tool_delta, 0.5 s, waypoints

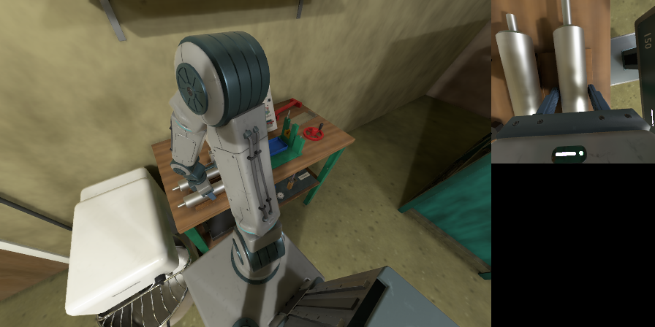R -150 605 359, 17 98 11, 50 0 -86, 57. Base. Head -38 50. Camera 635, 0 76 65, 100 0 0

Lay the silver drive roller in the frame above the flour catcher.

R500500500500501500482
